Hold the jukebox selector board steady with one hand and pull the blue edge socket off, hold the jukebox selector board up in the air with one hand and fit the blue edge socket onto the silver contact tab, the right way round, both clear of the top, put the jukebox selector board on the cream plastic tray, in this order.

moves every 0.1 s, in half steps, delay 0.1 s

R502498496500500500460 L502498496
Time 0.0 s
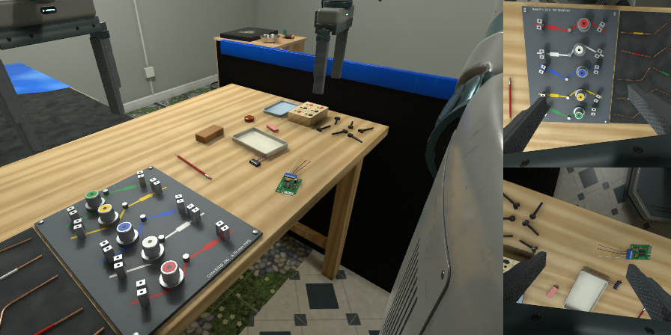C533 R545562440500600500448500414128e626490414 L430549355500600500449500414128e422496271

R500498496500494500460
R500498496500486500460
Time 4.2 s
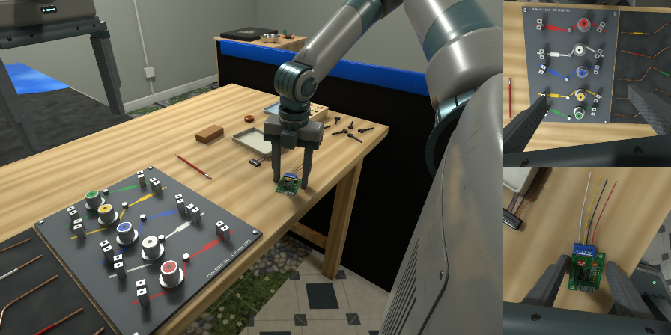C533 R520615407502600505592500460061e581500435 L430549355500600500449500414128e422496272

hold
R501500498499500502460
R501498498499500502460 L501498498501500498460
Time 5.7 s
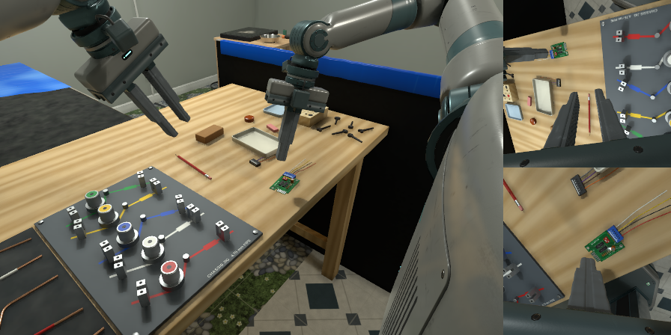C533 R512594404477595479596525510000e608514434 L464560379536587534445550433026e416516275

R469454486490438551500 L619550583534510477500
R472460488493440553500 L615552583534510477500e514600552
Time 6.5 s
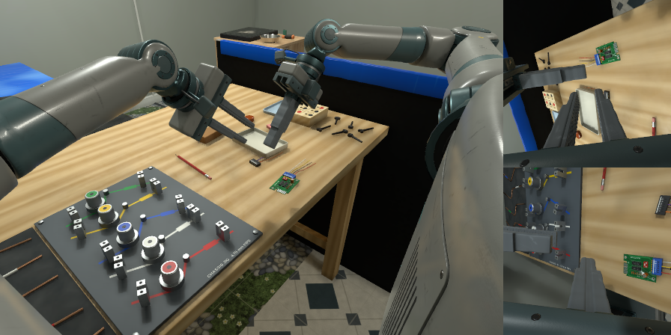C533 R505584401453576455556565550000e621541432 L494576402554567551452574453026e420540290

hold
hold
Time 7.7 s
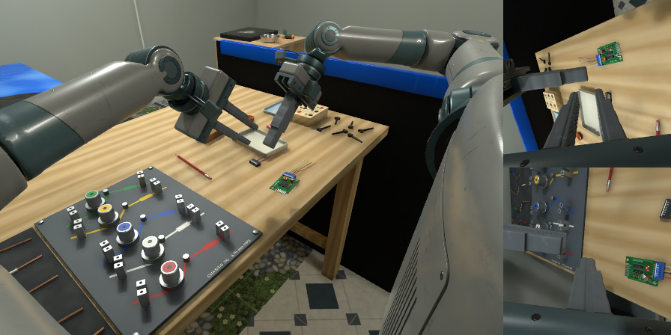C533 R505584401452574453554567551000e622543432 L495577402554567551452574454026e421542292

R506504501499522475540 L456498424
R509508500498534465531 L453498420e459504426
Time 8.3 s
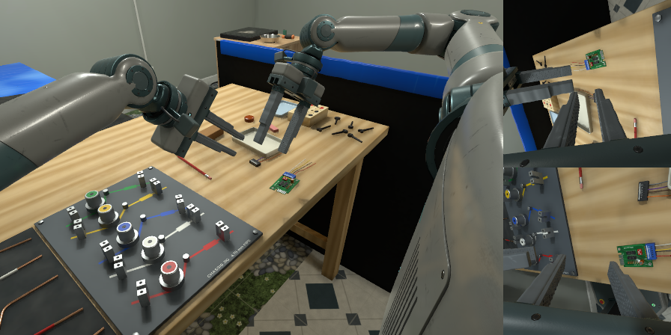C533 R506586402459582461575555538068e618531433 L487577390554567552452575454026e414542279

R529530513507564452500e453414503
R530534511508566453500
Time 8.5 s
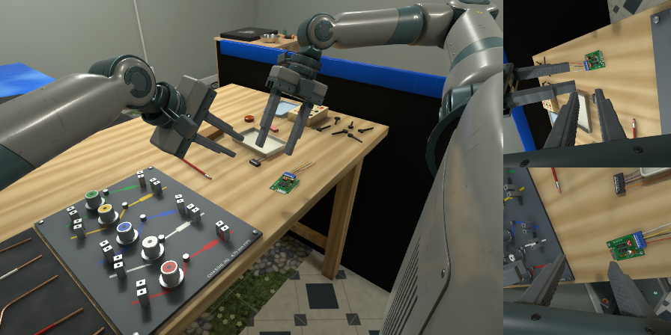C533 R509588403467589469589541522068e615525433 L487577389554567551452574454026e414542279

R532536512512568454500
R532540512515570458500
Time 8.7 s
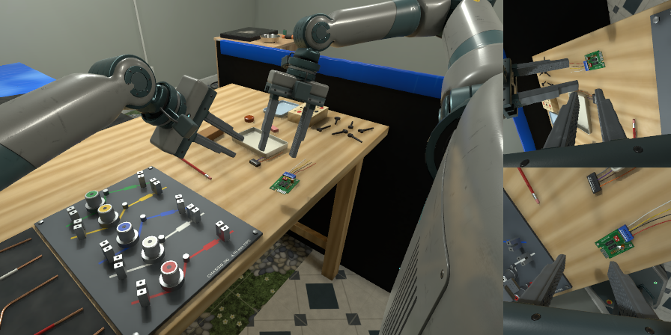C533 R511591404474593476596528506068e612519434 L487577389554567551452574454026e414542279

R530542511517570462500
R528542512520570465500
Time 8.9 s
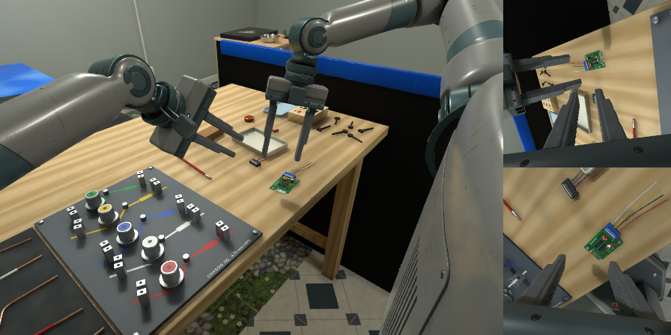C533 R513594405482597483598516489068e607511433 L487577389554567551452574454026e414542279

R522540509520566470500
R519536507521560472500
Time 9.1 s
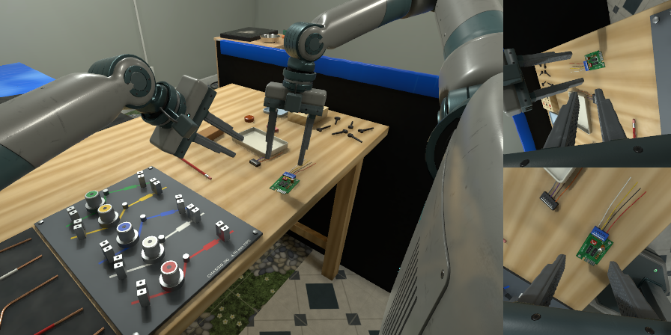C533 R516598406489599490595508471068e601504433 L487577389554567551452574454026e414542279

R513528505517548480500
R510520503514536485500
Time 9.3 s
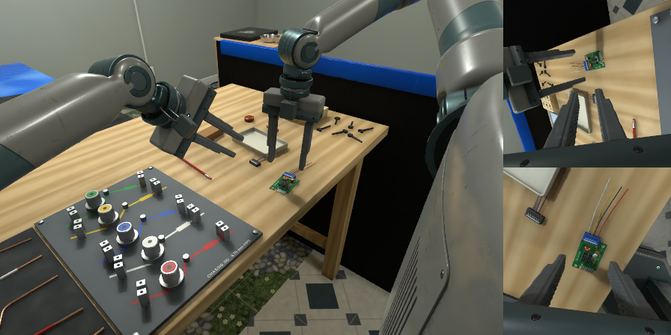C533 R517601407496600497589502455068e593498432 L487577389554567551452574454026e414542279

R506512501509522491500
hold
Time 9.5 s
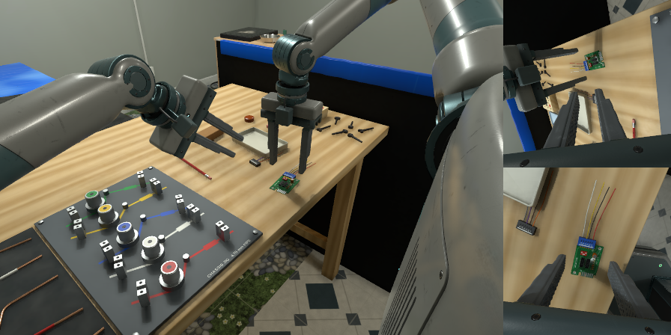C533 R518603408501600502584500445068e587494431 L487577389554567551452574454026e414542279

hold
hold
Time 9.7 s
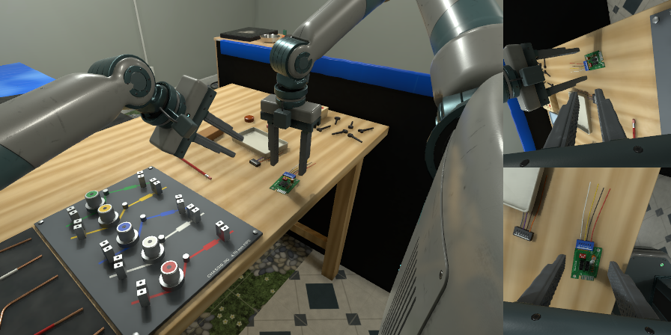C533 R518604408503600504581500441068e584492431 L487577389554567551452574454026e414542279

hold
R500508496500502500494
R500520496
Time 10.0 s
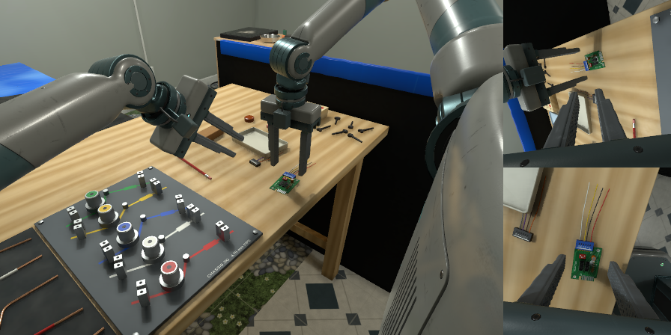C533 R518604408503600504581500441068e584492431 L487577389554567551452574454026e414542279

R500536496
R499546497
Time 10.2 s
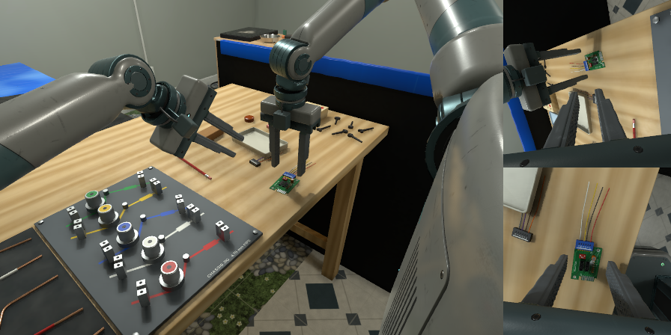C533 R518605408503600504580500441062e583492431 L487577389554567551452574454026e414542279

R501546498501500503500
R501542498
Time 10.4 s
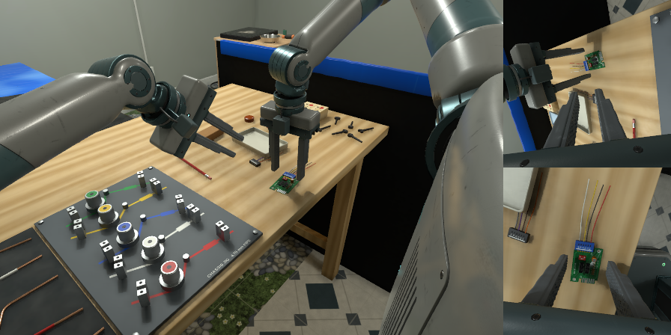C533 R518609408503600504580499440062e581494432 L487577389554567551452574454026e414542279

R502530496
R502520496e489518508
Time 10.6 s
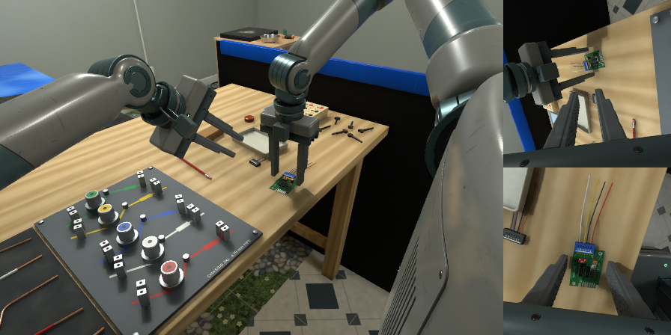C533 R518613408503600504580500440062e580496433 L487577389554567551452574454026e414542279

R499512497500500500500e492514507
R499506497
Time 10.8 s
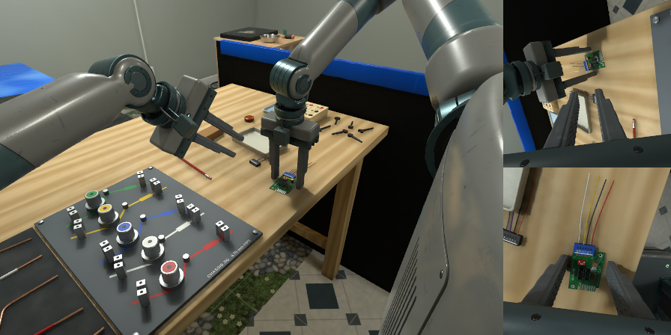C533 R518615408502600504580500440062e579497434 L487577389554567551452574454026e414542279

hold
hold
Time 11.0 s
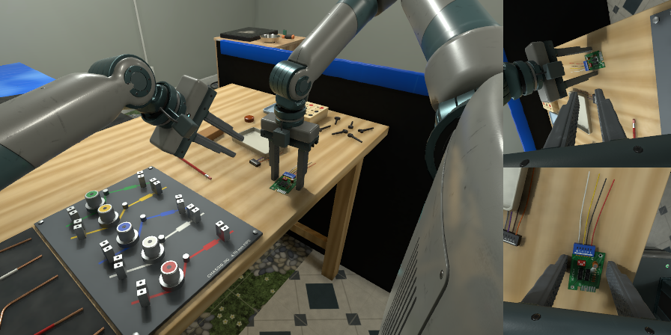C533 R518615408503600504580500440062e579498434 L487577389554567551452574454026e414542279

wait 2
R501500498502500501460
R501500498502500501460
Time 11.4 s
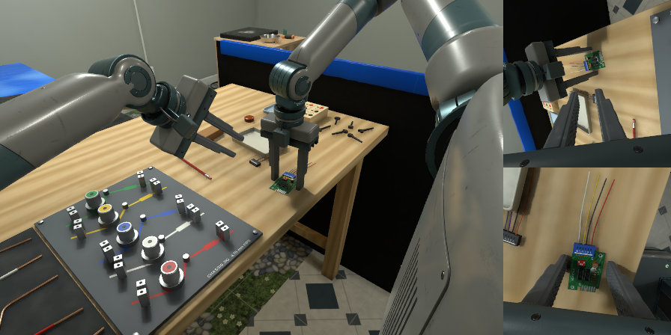C533 R518615408503600504580500441062e578498434 L487577389554567551452574454026e414542279

R501500498502500501460 L501498498
R501500498500500500490
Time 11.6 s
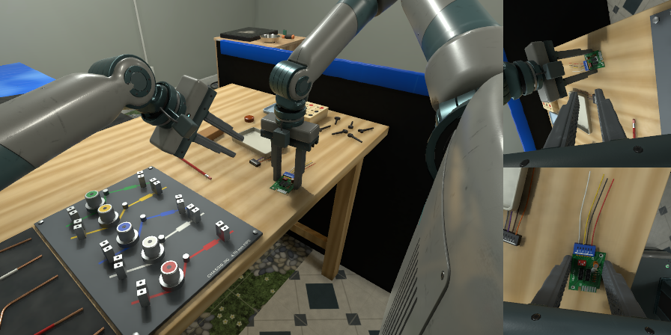C533 R518615408502600504580501440049e579498434 L487577389554567551452574454026e414542279

R501500498500500500490
R501500498500500500490
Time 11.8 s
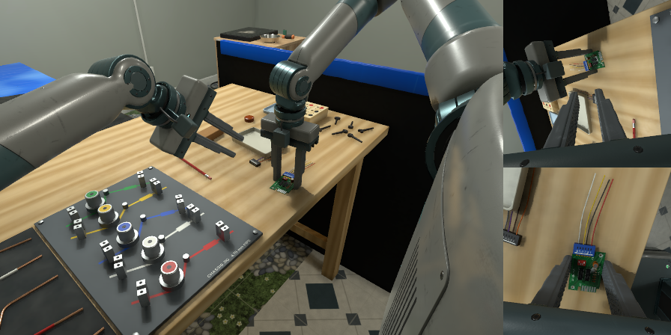C533 R518615408503600504580500441049e579498434 L487577389554567551452574454026e414542279

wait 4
R501488498 L503496499503500499500
R501472498 L505492503504500496500
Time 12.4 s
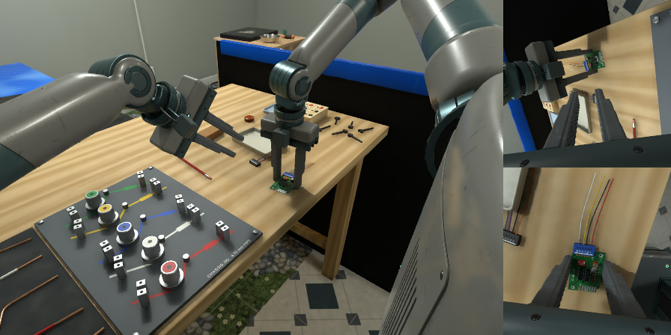C533 R518615408503600504580500441049e579498434 L487577389554567551452574454026e414542279

R501452498498490504500 L512484508508500493500
R501436498494478508500 L521478513509500491500
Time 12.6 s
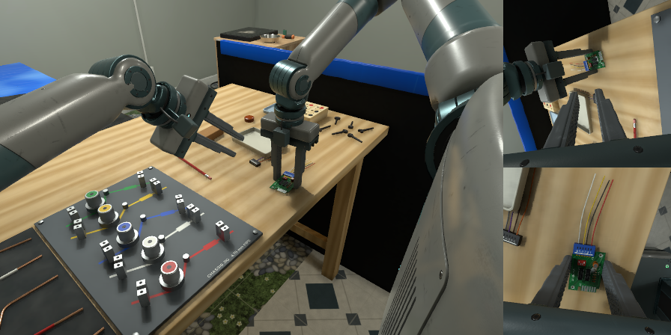C533 R518614408503600504580500441049e579497434 L487577390554566552452575454026e414543279

R501430498489458512500 L528476521509500491500
R501428498484442519500 L536478527509500491500
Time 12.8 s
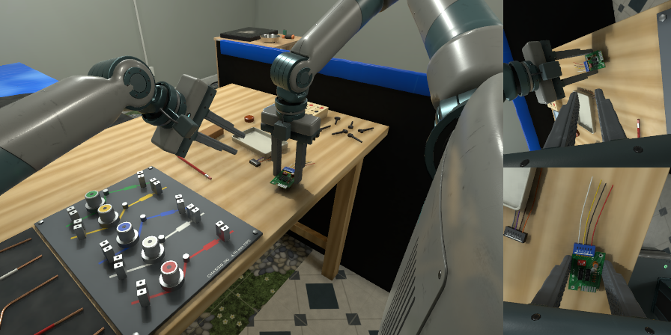C533 R518610408501600503583501444049e584496433 L488575391556564553454577456026e414544279

R503430499482430522500 L538484531509500491500
R501432498484424528500 L539490533508500493500
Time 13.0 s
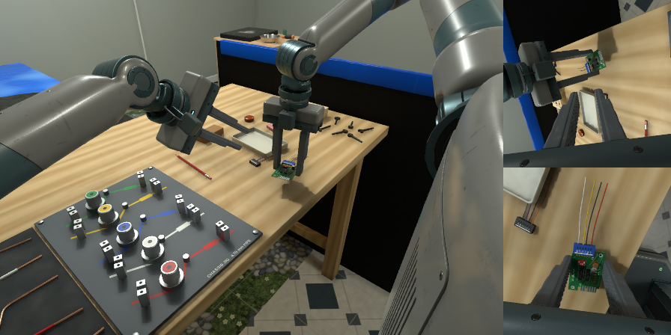C533 R518604408497600499589503455049e592498432 L491574393557561555456579458026e415545281

R502436496486422531500e614612502 L539496533508500493500
R502440496489420535500e598630501 L537500532507498495500
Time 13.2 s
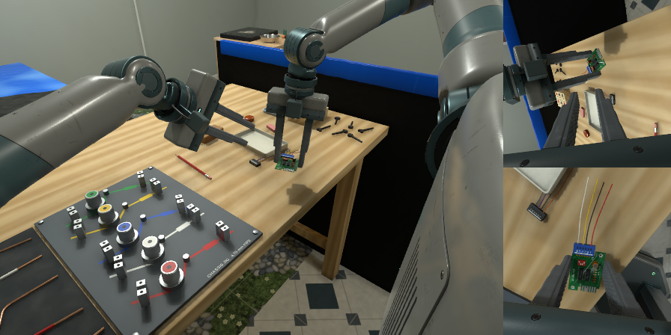C533 R518599408491599493596507474049e603504432 L494573395559559556458581460026e416546283

R501446498491422536500e587644501 L538504531507500495500
R501450498494422539500 L538508531506500496500
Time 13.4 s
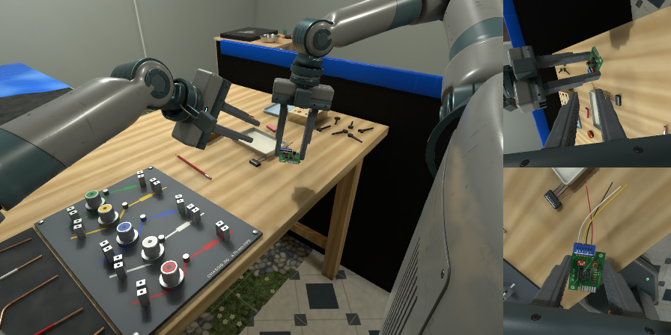C533 R518594408484598486599516494049e612514432 L497573398560557557459582461026e418548285

R500456496495424540500 L538514531504500496500
R500462496499426542500 L536518531
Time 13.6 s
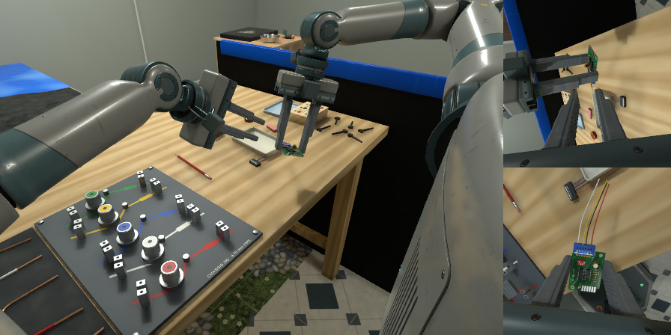C533 R518590408477595480596526514049e618526432 L500573401560555558460584462026e419549288

R500470496502432541500 L533518528
R500478496502440539500 L528516523
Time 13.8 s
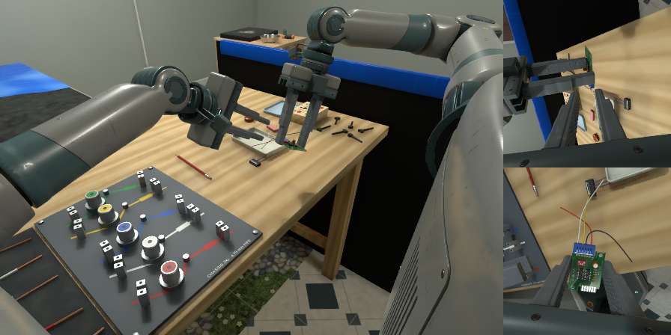C533 R518587408471592474587537532049e621539432 L503575404561554558461584463026e421550290

R498484495502452532500 L522514518e517504524
R499490493503464526500 L516510513
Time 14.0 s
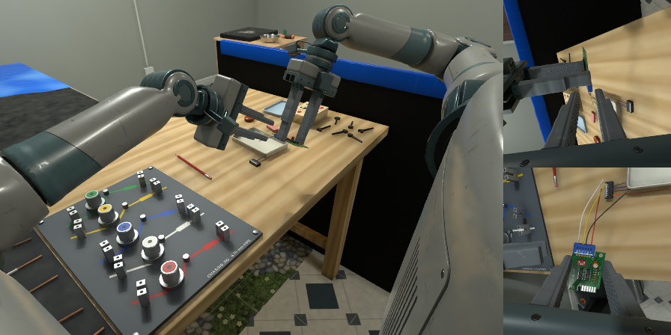C533 R518585408466589469576545547049e622550431 L505576406561554558461584463026e423551293

R500494496501478516500 L510506507
R500496496
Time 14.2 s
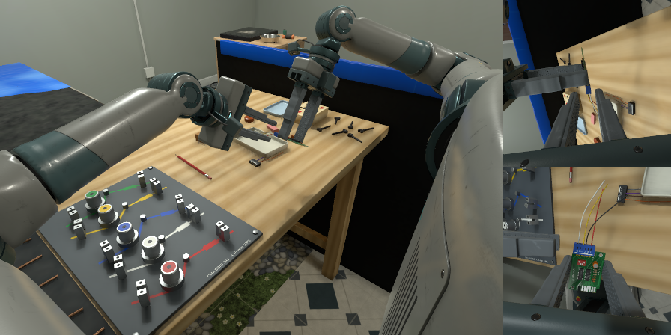C533 R518584408463586465566551555049e622556430 L506578408561554558461584463026e424551294

hold
hold
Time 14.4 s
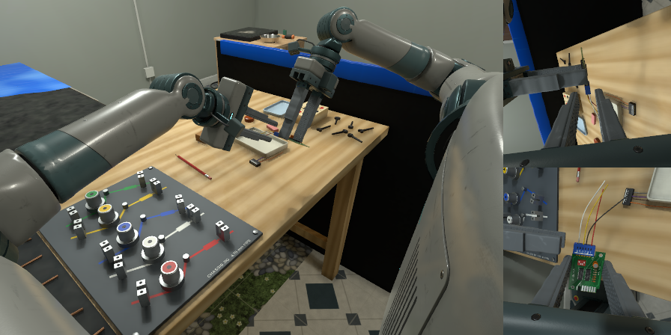C533 R518584408462585463562553558049e622559430 L507578408561553559461584463026e424551295

hold
hold
L506502501502500501494
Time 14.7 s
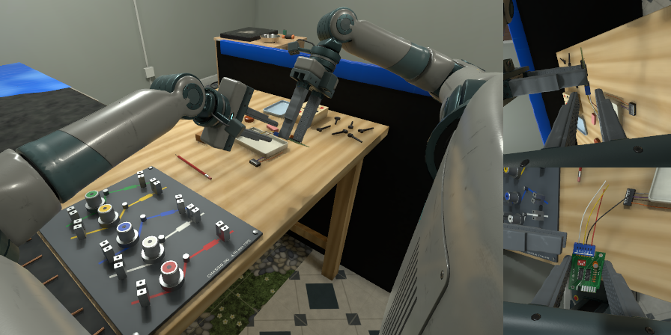C533 R518584407461585463561553558049e622559430 L507578408561553559461584463026e424551295

L510506507
L516512513
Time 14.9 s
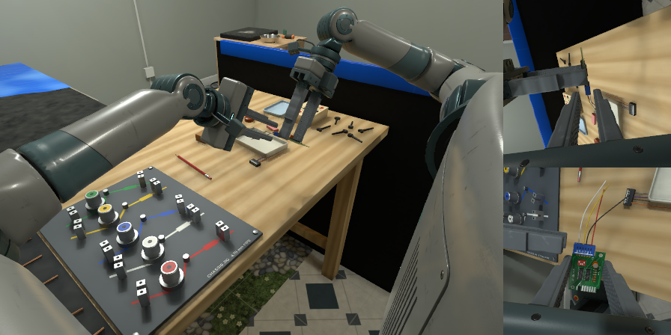C533 R518584408461585463561553558049e622559430 L507578408561553559461585463020e424551295

L520516519501498498500
L523520521
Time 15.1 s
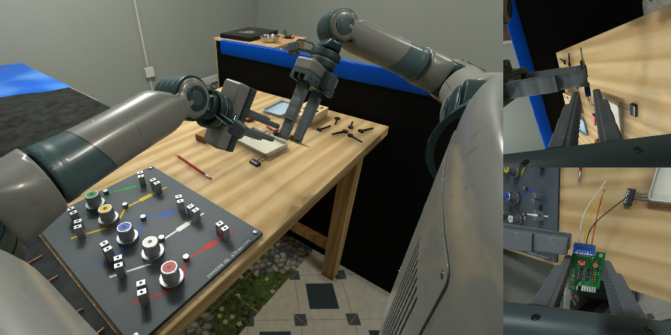C533 R518584407461585463561553558049e622559430 L509579410561553559461585464020e425552296

L523520521
L522518518
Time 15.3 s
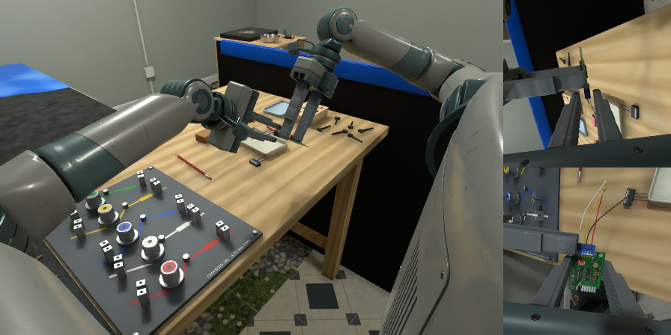C533 R518584408461585463561553558049e622559430 L510581412561553559462585463020e426553298

L517516515
L511510510
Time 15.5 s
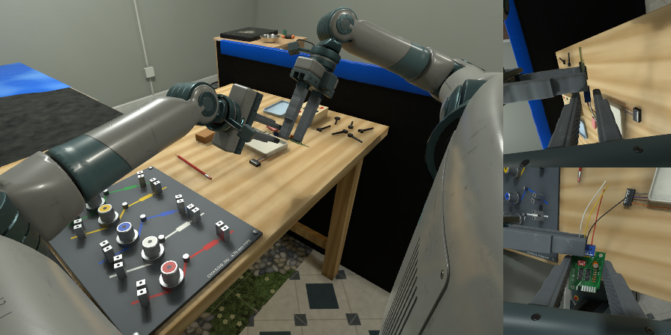C533 R518584408461585463561553558049e622559430 L512583413561553559462585463020e428554299

hold
hold
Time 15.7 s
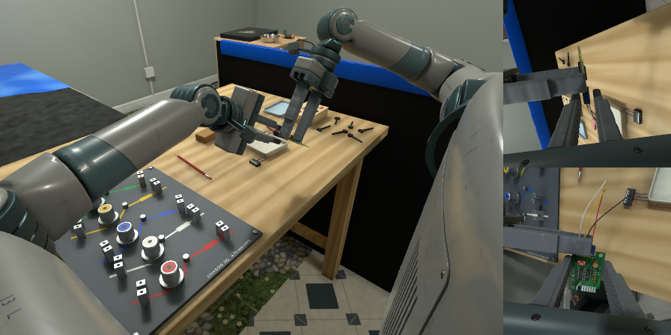C533 R518584408461585463561553558049e622559430 L513584414561553559462585463020e429555301

L502498496500500500480
hold
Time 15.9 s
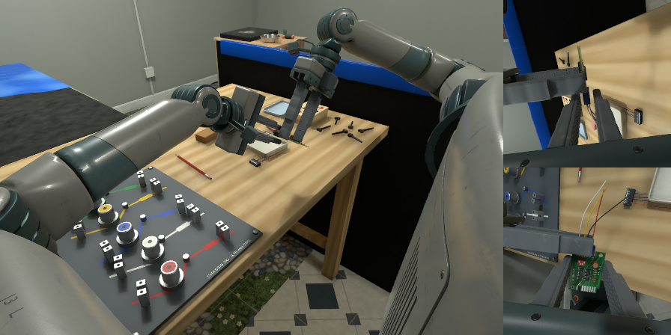C533 R518584408461585463561553558049e622559430 L513584414561553559462585463020e429555301

hold
hold
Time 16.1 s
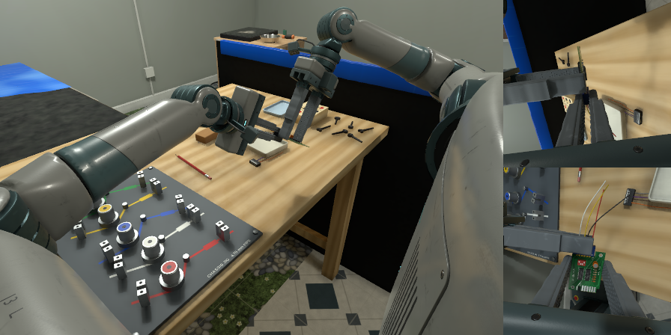C533 R518584407461585463561553558049e622559430 L513584414561553559462585463008e429555301

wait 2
L498498499
L496498503
L493498505
L489498508
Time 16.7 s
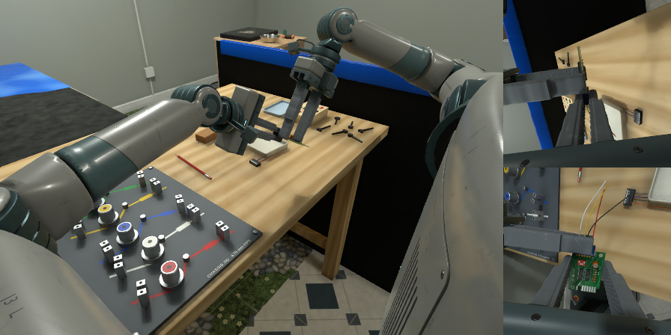C533 R518584408461585463561553558049e622559430 L513584414561553559462585463008e429555301

L485498512
L481498515
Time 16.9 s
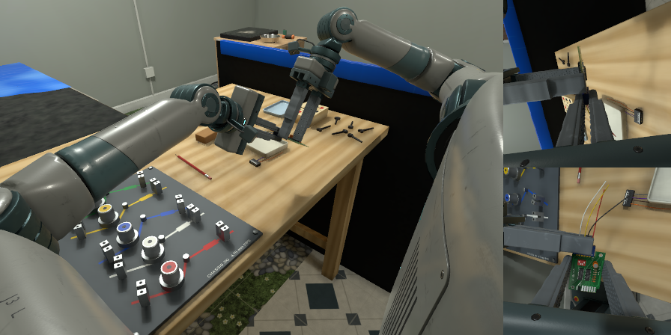C533 R518584408461585464562553558049e622559430 L513584415561553559462585463008e429556301

L477498520
L477498520
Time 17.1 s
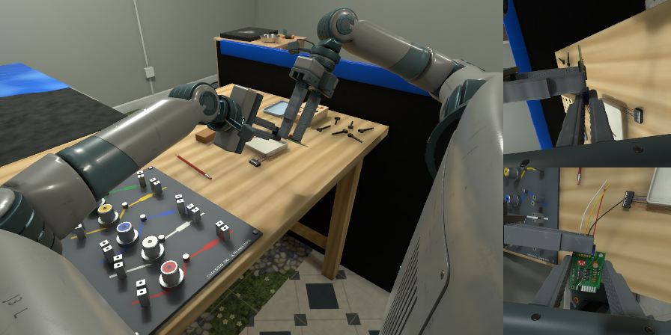C533 R517584408460585464562553558049e622559430 L512584416562553558462585463008e430556302

L487496513
hold
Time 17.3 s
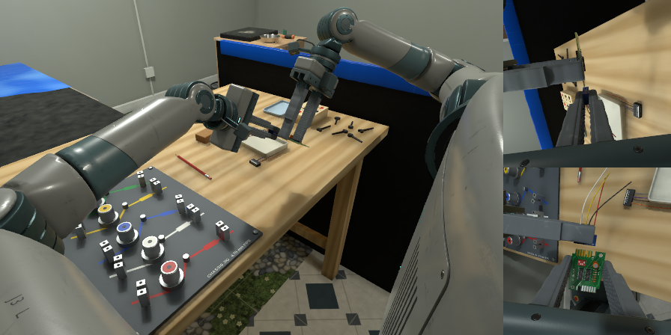C533 R518584408461585463561553558049e622559430 L510584418561553559462585463008e430557302

hold
hold
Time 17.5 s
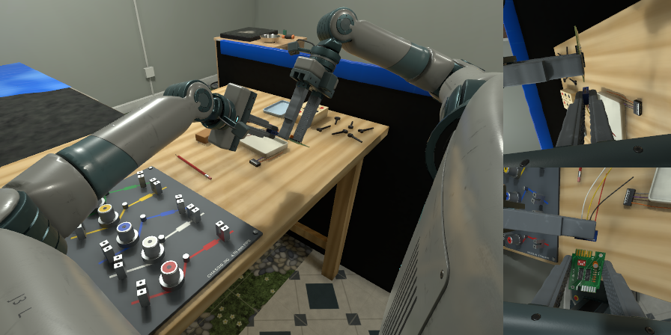C533 R518584407461585463561553558049e622559430 L509584419561553559462585463008e431557302

hold
R501498498496512496500 L499498497
R501498498488526489500 L498498499
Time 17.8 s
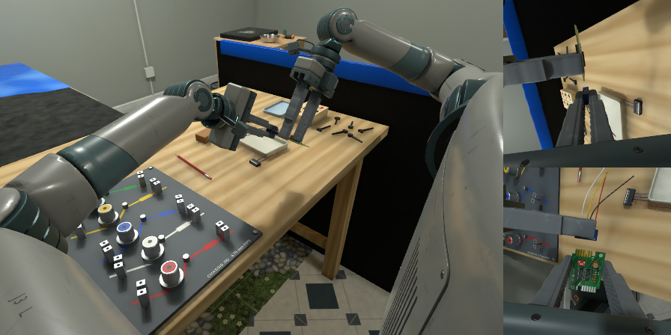C533 R518584407461585463561553558049e622559430 L509584419561553559462585463008e431557302

R502498496478550478500 L497498501
R502498496467572468500 L497498501
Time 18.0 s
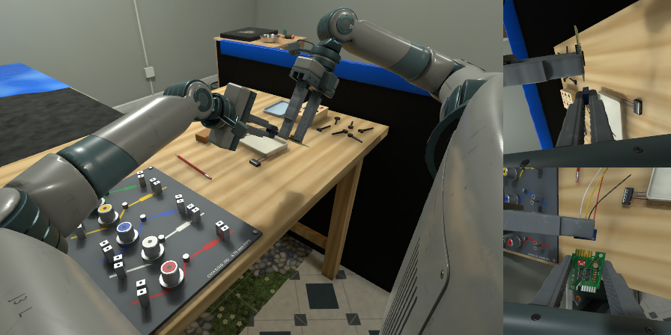C533 R518584408461585463565553554049e622559430 L509584419561553559462585463008e431557302

R502498496458592459500 L497498501
R502498496451606455500 L496498503
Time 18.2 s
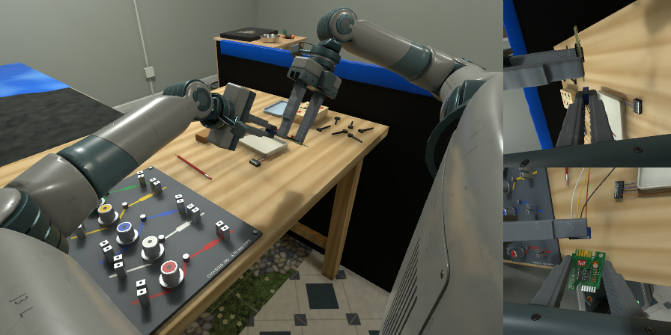C533 R518584408462585463577552539049e623558430 L508584419561553559462585463008e431557303

R501498498448614451500e510480498 L496498503
R501498498447616451500 L496498503
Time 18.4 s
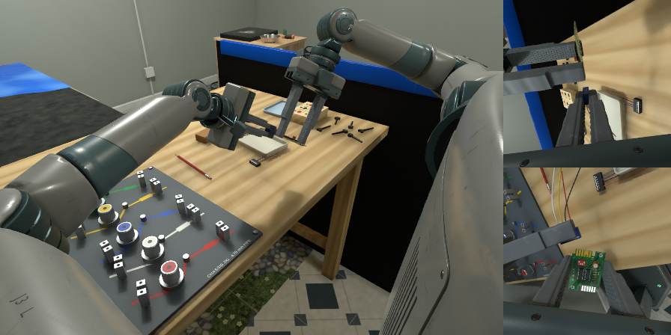C533 R518584407462585463589545510049e623557430 L508584419561553559462585463008e431557303

R501498498448618449500 L497496501
R502496496446618448500 L497496501502500501500
